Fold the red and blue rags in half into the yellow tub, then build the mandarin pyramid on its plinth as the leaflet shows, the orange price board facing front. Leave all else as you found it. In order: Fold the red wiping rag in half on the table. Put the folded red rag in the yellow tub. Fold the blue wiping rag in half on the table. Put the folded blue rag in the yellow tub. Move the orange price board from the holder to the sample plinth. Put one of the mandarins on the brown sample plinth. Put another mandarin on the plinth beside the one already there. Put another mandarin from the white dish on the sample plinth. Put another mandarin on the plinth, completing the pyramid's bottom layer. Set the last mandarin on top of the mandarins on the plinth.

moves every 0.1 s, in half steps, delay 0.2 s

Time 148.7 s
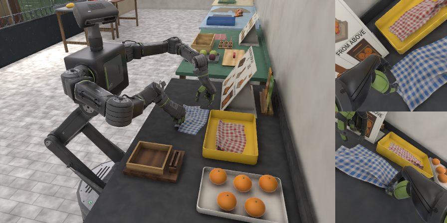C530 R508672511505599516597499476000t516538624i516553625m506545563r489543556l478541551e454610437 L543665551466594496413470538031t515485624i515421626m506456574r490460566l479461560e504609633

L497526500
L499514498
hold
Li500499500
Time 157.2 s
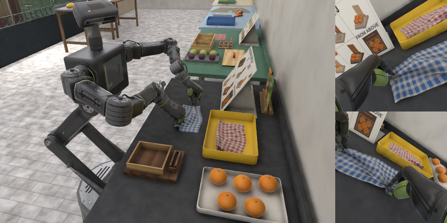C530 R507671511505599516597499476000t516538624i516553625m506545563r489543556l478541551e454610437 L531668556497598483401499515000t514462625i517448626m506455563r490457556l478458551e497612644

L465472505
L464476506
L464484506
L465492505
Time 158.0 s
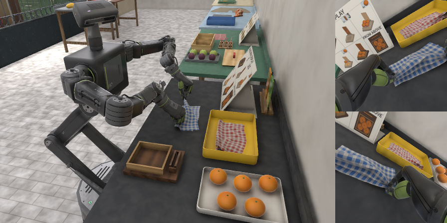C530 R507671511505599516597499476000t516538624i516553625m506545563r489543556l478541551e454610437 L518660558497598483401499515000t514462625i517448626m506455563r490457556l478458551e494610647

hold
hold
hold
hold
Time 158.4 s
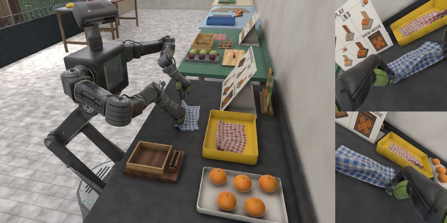C530 R507671511505599516597499476000t516538624i516553625m506545563r489543556l478541551e454610437 L516660558497598483401499515000t514462625i517448626m506455563r490457556l478458551e494610648

L493492501498500504500
L488488502499500508500
L487486503499500511500
L487486503499500511500
L487484503498500510500
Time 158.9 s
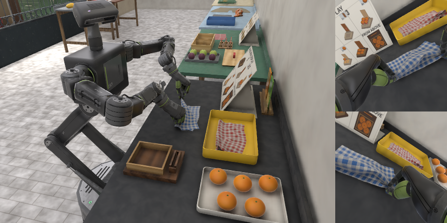C530 R507671511505599516597499476000t516538624i516553625m506545563r489543556l478541551e454610437 L514659559492598482401495515000t514462625i517448626m506455563r490457556l478458551e494610648

L487484503498500510500
L487486503499500511500
L486488501499500511500
L484492503500500510500
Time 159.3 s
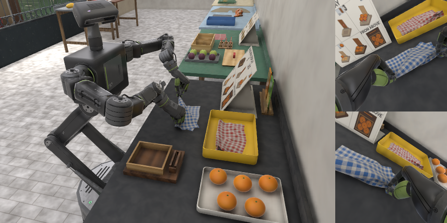C530 R507671511505599516597499476000t516538624i516553625m506545563r489543556l478541551e454610437 L512656560484597481402487515000t515462625i517449626m506455563r490457556l478458551e492608650

L485498504500500510500
L486502501502500512500
L486502501503500510500
L486502501502500509500e503492497
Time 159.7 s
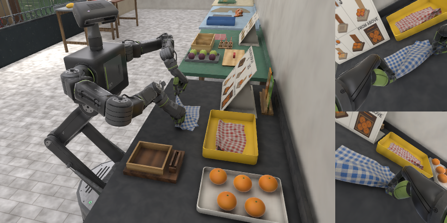C530 R507671511505599516597499476000t516538624i516553625m506545563r489543556l478541551e454610437 L508655560476595480403479515000t515462625i517449626m506455563r490457556l478458551e491607651

L486502501502500509500
L486504501502500509500
L487502500501500507500
L492500499
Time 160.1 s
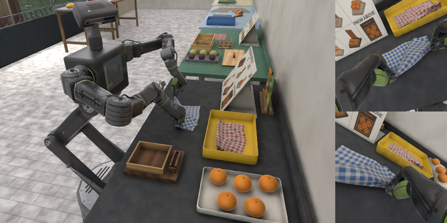C530 R507671511505599516597499476000t516538624i516553625m506545563r489543556l478541551e454610437 L505656561470594482405472514000t514462625i517449626m506455563r490457556l478458551e492606650

L494500499500500503500
hold
hold
hold
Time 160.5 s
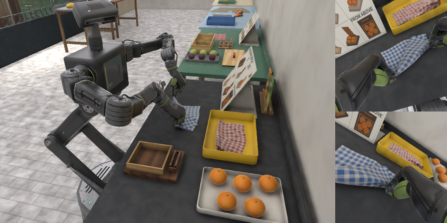C530 R507671511505599516597499476000t516538624i516553625m506545563r489543556l478541551e454610437 L504657561466592482406469514000t514462625i517449626m506455563r490457556l478458551e492606650

L497510503502500499500
L498522501500500497500
L510518500499500493500
L523508497498500488500
L531502493499500486500
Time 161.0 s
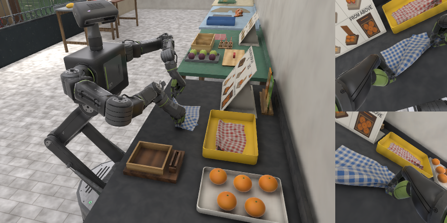C530 R507671511505599516597499476000t516538624i516553625m506545563r489543556l478541551e454610437 L504660561467593482406469514000t514462625i517449626m506455563r490457556l478458551e492608651

L532498492499500486500
L532498492498500488500
L529500492498500488500
L526502491497500487500
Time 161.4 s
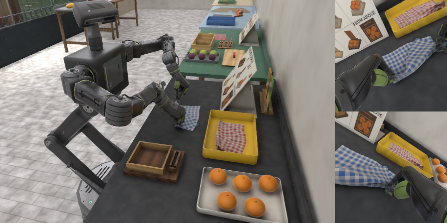C530 R507671511505599516597499476000t516538624i516553625m506545563r489543556l478541551e454610437 L511661560476595481403479515000t514462625i517449626m506455563r490457556l478458551e492609650

L523504494497500487500
L519510495498500488500
L512516496498500491500
L502522499
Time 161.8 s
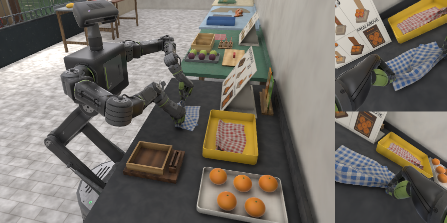C530 R507671511505599516597499476000t516538624i516553625m506545563r489543556l478541551e454610437 L518662559485597480402487515000t514462625i517449626m506455563r490457556l478458551e493610649

L496524501500500497500
L497522500
L503518497499500496500
L512512498
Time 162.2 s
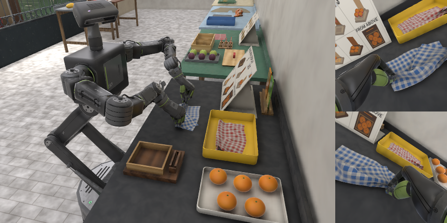C530 R507671511505599516597499476000t516538624i516553625m506545563r489543556l478541551e454610437 L520667558488597479402492515000t515462625i517449626m506455563r490457556l478458551e493612649

L515506496499500496500t502477492
L510500497t502485495i502510496m500500502r500501502l500501501e503496497
Lt501501498i500495499m500501506r500502506l501501503e502496499
Lt500512499i498483501m500503509r500503507l501503506
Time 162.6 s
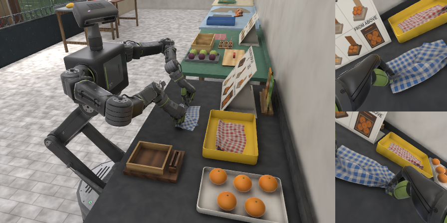C530 R507671511505599516597499476000t516538624i516553625m506545563r489543556l478541551e454610437 L522670558491597479401494515000t515462626i517449626m506455563r490457556l478458551e493614649

Lt500514499i498485499m500501509r500501507l501502507
Lt500512500m500501504
Lt500505500m500499502r500500502
Lt500501500i500499500r500500502l500500501
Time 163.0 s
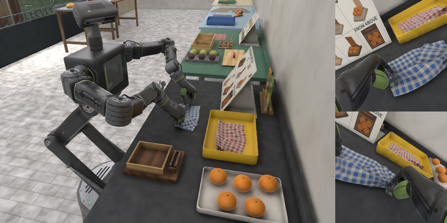C530 R507671511505599516597499476000t516538624i516553625m506545563r489543556l478541551e454610437 L523670558492597479401495515009t515470624i515435626m507458572r490460563l479461557e493614648

hold
hold
Li500501500
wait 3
L497494500
L494484499
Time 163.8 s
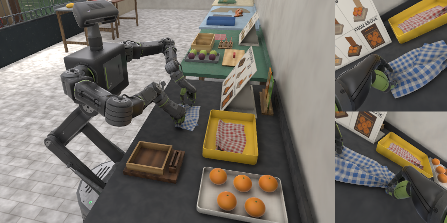C530 R507671511505599516597499476000t516538624i516553625m506545563r489543556l478541551e454610437 L523670558492597479401495515015t515475624i515432625m507457574r490460566l479461559e493614648

L494472499501500502500
L493464501
L493462501501500504500
L494466499
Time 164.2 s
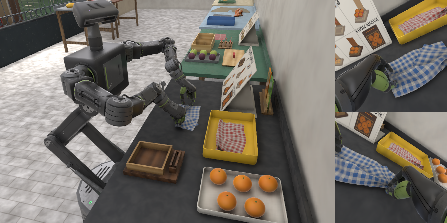C530 R507671511505599516597499476000t516538624i516553625m506545563r489543556l478541551e454610437 L522667558491597479401494515015t515474624i515432625m507457574r490460566l479461559e493613649

L494474499
L494484499
L497490500
L499496498501500502500
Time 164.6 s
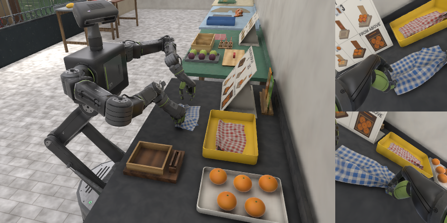C530 R507671511505599516597499476000t516538624i516553625m506545563r489543556l478541551e454610437 L521661558489597479401492515015t515474624i515432625m507457574r490460566l479461559e493610649

L499498498
hold
hold
L483504501499504498500t500497500i500502500r500500499
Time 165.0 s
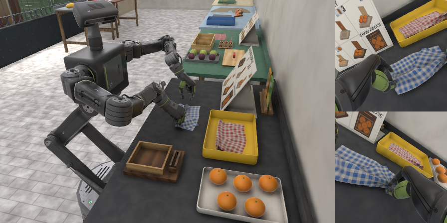C530 R507671511505599516597499476000t516538624i516553625m506545563r489543556l478541551e454610437 L521660558488597480402491515015t515474624i515432625m507457574r490460566l479461559e493610649

L464512501497510500500t501492498i501507498m500500499r500500498l500499499
L450518502497514500500t500497500i500503500m499500500r500500499l500499500e484504518
L447522502496516498500t500502501i500498501r500500501l500500501e481504521
L460524501497512500500i499496501m500500501
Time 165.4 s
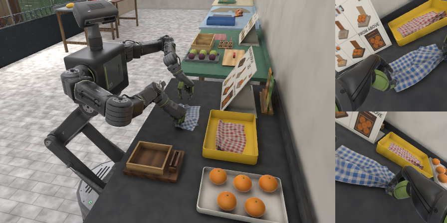C530 R508671511505599516597499476000t516538624i516553625m506545563r489543556l478541551e454610437 L518661558488597479402492519011t515471624i515435625m507457574r490460566l479461559e492610650

L476522499500508500500
L487524500500504500500
L492524499
L494522499
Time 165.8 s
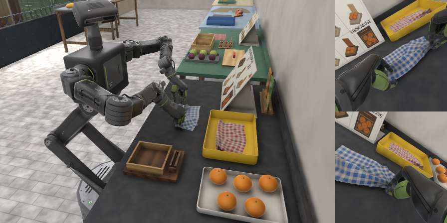C530 R507671511505599516597499476000t516538624i516553625m506545563r489543556l478541551e454610437 L509667559487597479404493528013t515473625i515433625m506457574r490460566l479461560e489612653

L497518500
L497510500
hold
L499498498
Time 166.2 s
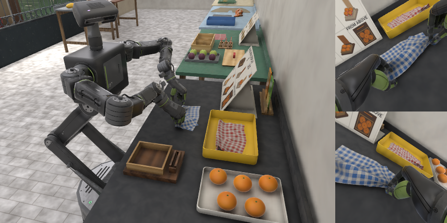C530 R507671511505599516597499476000t516538624i516553625m506545563r489543556l478541551e454610437 L508672559486597478404493528013t515473625i515433625m506457574r490460566l479461560e489614653

Lt500493500i500504500
hold
Lt500493499i500505500
Lt500494499i500505500
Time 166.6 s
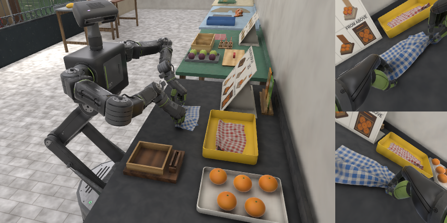C530 R507671511505599516597499476000t516538624i516553625m506545563r489543556l478541551e454610437 L509672559486597478404493528009t515470625i515435625m506457574r490460566l479461560e489614653

Lt500495500i501505500
Li501505500
Lt500497500i501505500
Lt500495500i500505500
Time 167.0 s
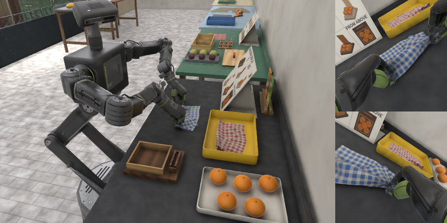C530 R507671511505599516597499476000t516538624i516553625m506545563r489543556l478541551e454610437 L509672559486597478404493528000t515463624i516441625m506457574r490460566l479461560e489614653

Li500505500
Lt500495500i501505500
Lt500495500i501506499
Lt500495499i501507498
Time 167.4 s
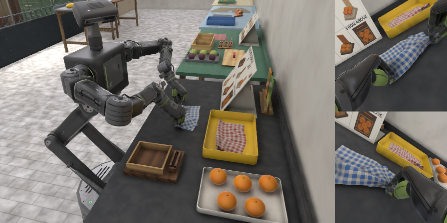C530 R507671511505599516597499476000t516538624i516553625m506545563r489543556l478541551e454610437 L509672559486597478404493528000t515459625i516446626m506457574r490460566l479461560e489614653

Lr500500499l500500499
Lt501488495i502513495m500500498r500500498l500500498
Lt502482493i503518493m500500497r500500497l501500497
Lt502481492i503519492m500500497r500500497
Li503519492m500500497r500500497l501499497
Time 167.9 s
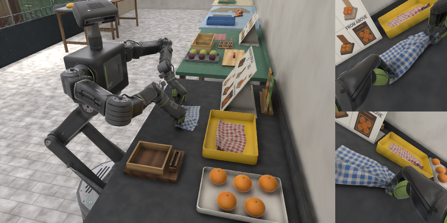C530 R507671511505599516597499476000t516538624i516553625m506545563r489543556l478541551e454610437 L509672559486597478404493528000t515458625i517448626m506457573r490460565l479461559e489614653

Lm500500497r500500497
L497500500m500500497r500500497l500500498
Lm500500497r500500497l500500498
Lm500500497r500500497l500500498
